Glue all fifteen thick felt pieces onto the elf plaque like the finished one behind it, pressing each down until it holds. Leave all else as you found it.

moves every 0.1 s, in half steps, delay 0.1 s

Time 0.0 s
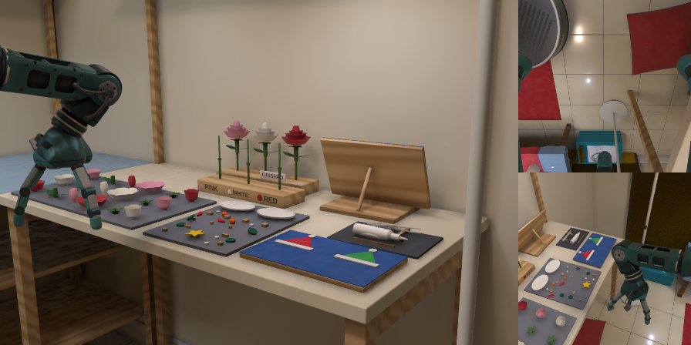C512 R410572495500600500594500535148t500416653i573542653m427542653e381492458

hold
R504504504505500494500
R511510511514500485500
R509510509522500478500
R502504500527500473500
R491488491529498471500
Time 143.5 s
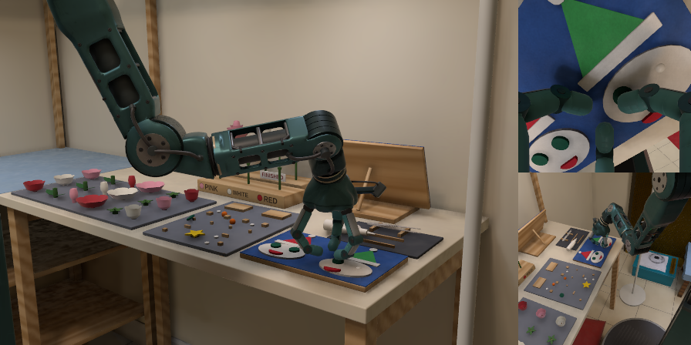C512 R530588488500600500461500408026t500478636i519511637m482510636e457537471

R471438527502498501500
R446442551503496503500t500497500i502501499m497502500
R424462572505492504500t500492500i507504499m492505500
R414484581504490506500t500488504i511507504m488507505
R408498585504490506500t500486509i514508511m485509512
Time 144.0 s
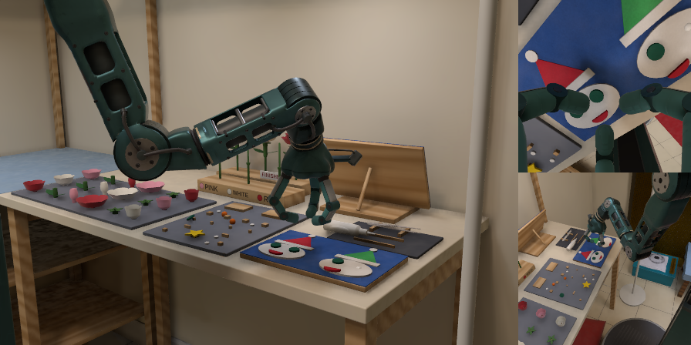C512 R516578501498600502466501406040t500471637i525514637m476514637e448540474

R408500585504492506500t500485515i511506513m486508515
R408500585507492505500i508504511
R408500585507492505500i505503507
R407502587507490505500i503502503
R410502586506490507500m500500501
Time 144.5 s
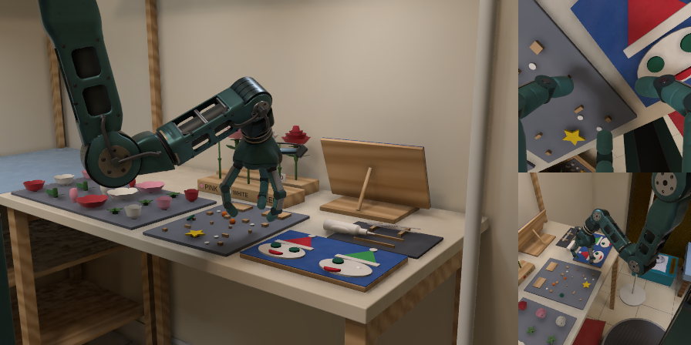C512 R489578526493600506474504403071t500457652i538522652m462522652e435542475

R410502586506492507500t500499500
R410504586506492507500
R408508585507490505500
R411512584507490505500
R414516581507492505500
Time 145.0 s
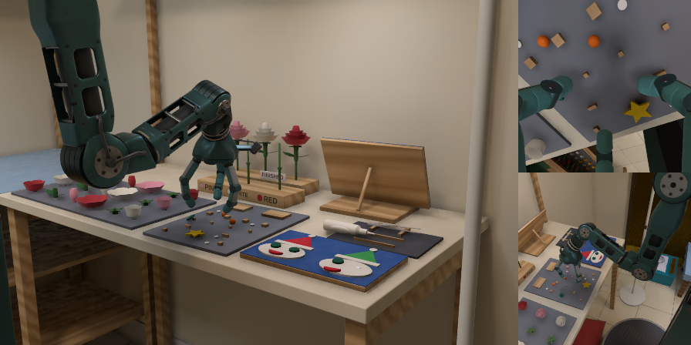C512 R468580546489599509481507402072t500456652i539522652m461522653e430543476

R420518577507492505500
R436518560505494504500
R456512542503496503500
R478506521
R492502508
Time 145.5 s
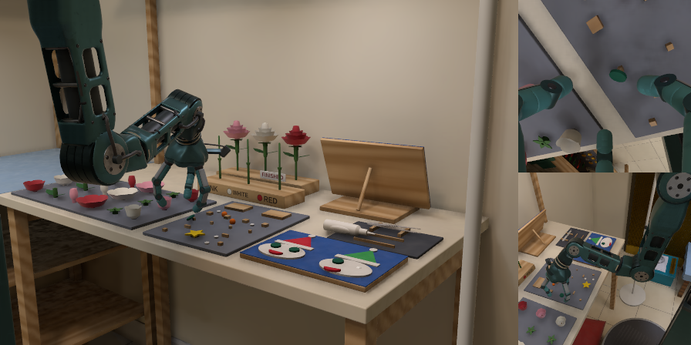C512 R453583560485598511486509401072t500456652i539522652m461522653e429542479

hold
hold
R520502498
R541506495
R563510494
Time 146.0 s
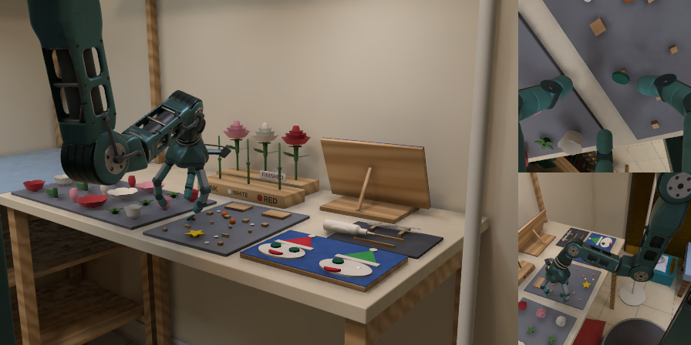C512 R457584559485598511485509401072t500456652i539522652m461522653e430542480

R571510491
R570510493
R557510493
R535514495
R512520496
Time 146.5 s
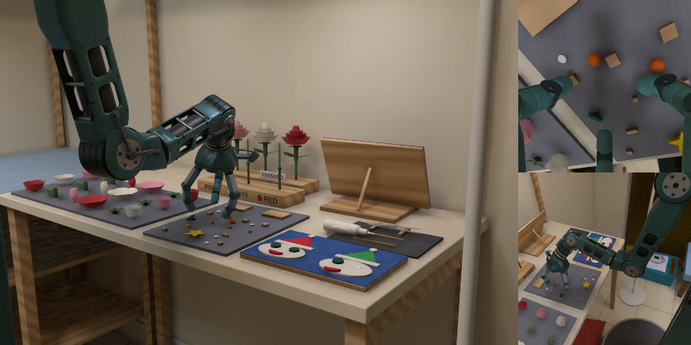C512 R472588557485598511485509401072t500456652i539522652m461522653e436541483

R500524500
R497526501
R500520500
R499520502
R497520503501498503500i502501502
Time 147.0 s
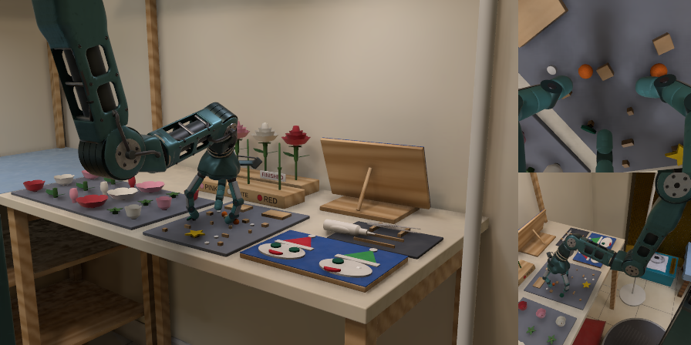C512 R473591557487598511485509402070t500456652i536521650m461522653e436541483

Ri503502503
R491518507i504502504
R485518511i504503504
R480518516i504503505
R477520519
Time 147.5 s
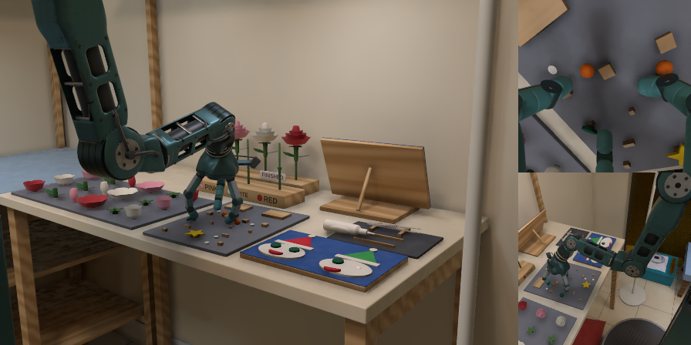C512 R471590558488599511485509401075t500456652i542524651m461522653e435541484

R477522519
R480522518
R486520512i493496503
R493512506i489494503
R494500504i486492502
